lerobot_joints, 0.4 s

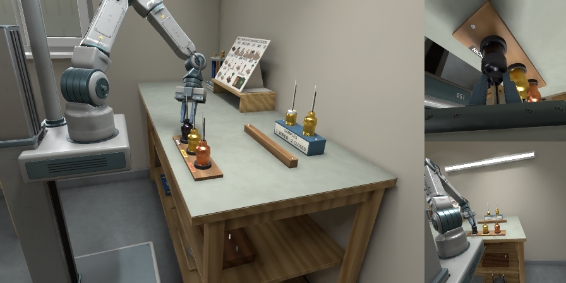R joints -58 34 -50 124 4 53 -52, 389 20 99, -27 -43 -86, 84 -54 0, 24. Torso joints 552. Base. Camera 155 -950 432, 30 87 -39, 95 -32 2
{"j1.pos": -57.6, "j2.pos": 34.4, "j3.pos": -50.0, "j4.pos": 124.3, "j5.pos": 3.9, "j6.pos": 52.9, "j7.pos": -52.0, "grip.pos": 22, "t1.pos": 551.5, "forward.pos": 0.0, "left.pos": 0.0, "turn_left.pos": 0.0}

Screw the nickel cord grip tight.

{"j1.pos": -43.8, "j2.pos": 41.3, "j3.pos": -53.5, "j4.pos": 117.5, "j5.pos": 28.6, "j6.pos": 71.6, "j7.pos": -27.9, "grip.pos": 12, "t1.pos": 550.6, "forward.pos": 0.0, "left.pos": 0.0, "turn_left.pos": 0.0}
